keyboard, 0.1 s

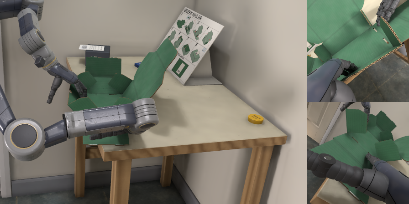R -36 618 1045, -3 99 15, -30 -15 94, 96, tips 122 1 32, 26 146 94, 6 156 99, -16 145 98, -40 123 85. L -256 572 1263, 0 100 -1, -98 0 -22, 96, tips 15 12 123, 21 -106 124, 4 -108 126, -13 -107 121, -28 -104 102. Base. Camera 1389, 4 40 92, 100 -9 0

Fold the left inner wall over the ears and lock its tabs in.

R> d4 r1 w2 q1 middle -2 -1 0 ring -2 0 -1 L> a3 s3
